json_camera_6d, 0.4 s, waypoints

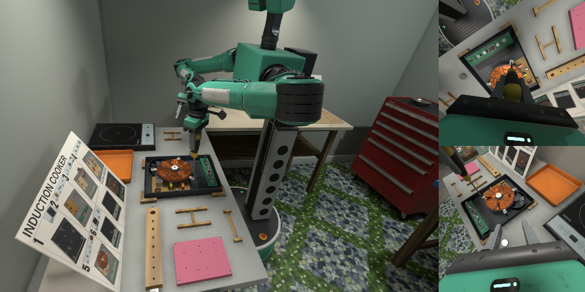R -176 -134 1106, -27 93 -24, -96 -23 16, 45. L -94 -5 882, -13 86 49, -41 41 -82, 29. Base. Camera 661, 12 -86 -50
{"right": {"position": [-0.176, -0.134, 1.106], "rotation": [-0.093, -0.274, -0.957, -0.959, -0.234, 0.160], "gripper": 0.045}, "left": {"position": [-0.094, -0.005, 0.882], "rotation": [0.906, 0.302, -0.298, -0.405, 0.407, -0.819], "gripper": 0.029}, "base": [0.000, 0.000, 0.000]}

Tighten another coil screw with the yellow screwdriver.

{"right": {"position": [-0.176, -0.134, 1.107], "rotation": [-0.093, -0.274, -0.957, -0.959, -0.234, 0.160], "gripper": 0.045}, "left": {"position": [-0.093, -0.009, 0.879], "rotation": [0.985, 0.040, 0.170, 0.126, 0.511, -0.850], "gripper": 0.000}, "base": [0.001, 0.000, 0.000]}
